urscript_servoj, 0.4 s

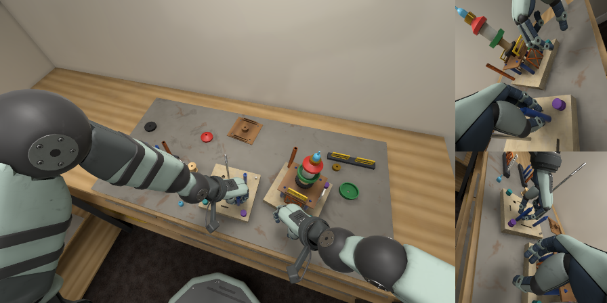R joints 130 55 45 139 35 13 -61, 390 -144 93, 0 0 -100, 71 71 0, 32, tips 13 17 105, 20 62 105, 5 62 105, -8 34 55. L joints 140 -9 20 123 -10 19 -26, 431 -2 69, 2 -1 -100, -71 71 -2, 5, tips 13 -29 104, 20 -47 105, 5 -45 105, -8 -37 47. Torso joints 680. Base. Camera 219 -87 675, 50 23 -83, 32 -94 -7
servoj([2.2615, 0.9675, 0.7812, 2.4205, 0.6112, 0.2279, -1.0669]) # right
rq_move(154) # right
set_thumb([0.013, 0.017, 0.105]) # right
set_index([0.020, 0.062, 0.105]) # right
set_middle([0.005, 0.062, 0.105]) # right
set_ring([-0.008, 0.034, 0.055]) # right
servoj([2.4350, -0.1644, 0.3443, 2.1462, -0.1752, 0.3317, -0.4580]) # left
rq_move(240) # left
set_thumb([0.013, -0.029, 0.104]) # left
set_index([0.020, -0.047, 0.105]) # left
set_middle([0.005, -0.045, 0.105]) # left
set_ring([-0.008, -0.037, 0.047]) # left
set_torso([0.680])
set_base([0.000, 0.000, 0.0000])

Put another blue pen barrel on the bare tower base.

set_index([0.020, 0.061, 0.105]) # right
rq_move(221) # left
set_thumb([0.013, -0.025, 0.104]) # left
set_index([0.020, -0.052, 0.106]) # left
set_middle([0.005, -0.050, 0.105]) # left
set_ring([-0.008, -0.036, 0.047]) # left
